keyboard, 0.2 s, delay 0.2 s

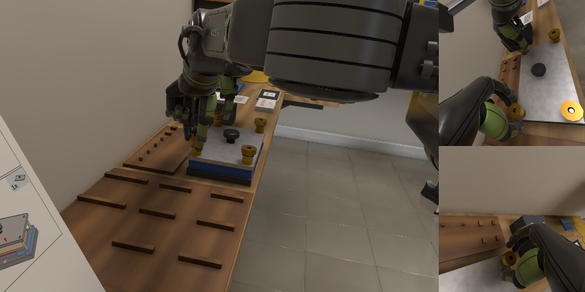R 21 255 877, 1 100 0, -56 0 83, 36, tips 15 21 124, 24 72 125, 7 72 126, -10 40 66, -21 39 59. L -18 253 696, 0 100 0, 28 0 -96, 35, tips 15 -22 124, 24 -72 126, 6 -72 125, -10 -40 66, -21 -40 59. Base. Camera 327, 3 35 93, 100 -10 0

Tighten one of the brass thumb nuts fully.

R> d1 f1 q23 L> w1 x1
